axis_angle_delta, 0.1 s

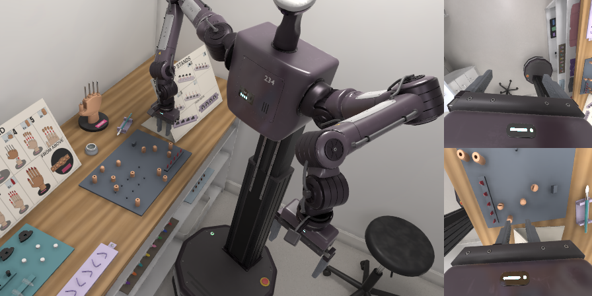R 140 -393 950, -1 0 -100, 27 -96 0, 30. L 472 412 1325, 0 0 -100, 0 -100 0, 110. Base. Camera 1032 569 2064, -60 -44 -66, -69 71 15

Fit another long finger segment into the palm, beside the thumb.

right position: -2.1 1.8 -1.8; rotation: 0.85 -0.46 0.24 0.2
left position: 0.0 0.0 0.0
